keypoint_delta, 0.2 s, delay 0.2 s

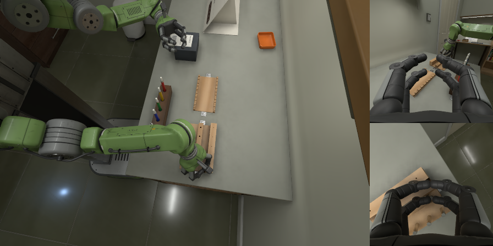R 25 683 83, 26 94 -23, -67 0 -75, 0, tips 18 -8 130, 18 5 130, -18 9 131, -18 -9 131. L -52 527 550, 44 0 -90, -90 0 -44, 18, tips 18 17 147, 18 -17 147, -18 -17 147, -18 17 146. Base. Camera 716, -4 93 37, 100 5 0

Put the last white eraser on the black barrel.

R501478501t500501499i500497498m500495498r500505497 L500500500504500502496500498t500500500i500500500m500500500r500500500 B500500500
